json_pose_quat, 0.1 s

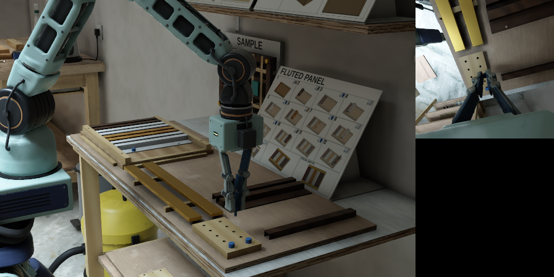R 371 -353 949, 0 0 -100, 100 -1 0, 10. Base. Camera -220 -1288 1418, 47 83 -29, 87 -49 0
{"arm": {"position": [0.371, -0.353, 0.949], "rotation": [0.001, 0.709, 0.705, 0.000], "gripper": 0.010}, "base": [0.000, 0.000, 0.000]}

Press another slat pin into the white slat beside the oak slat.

{"arm": {"position": [0.387, -0.299, 0.951], "rotation": [-0.002, 0.709, 0.705, 0.000], "gripper": 0.000}}
